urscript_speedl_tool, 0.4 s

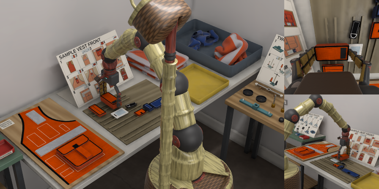R -157 1407 1924, -1 100 1, 67 1 -74, 114. Base. Camera 1450, 0 58 81, 100 -1 0

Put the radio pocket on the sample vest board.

speedl(in_tool([-0.099, -0.014, -0.113, 0.42, 0.11, -0.72]), a=5)
rq_move(54)
set_base([0.000, 0.000, 0.000])
